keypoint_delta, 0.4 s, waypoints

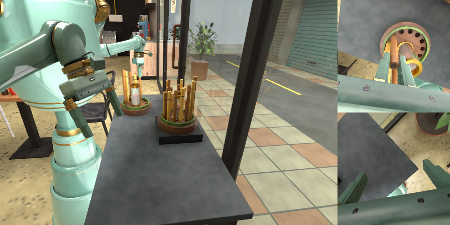R -158 234 419, 37 91 -15, -38 0 -93, 110. L -191 334 1266, 0 100 0, 32 0 -95, 16. Base. Camera 567, 1 44 90, 100 -3 0

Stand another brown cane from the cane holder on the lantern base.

R500500500 L500510500495500516505500485 B500500500
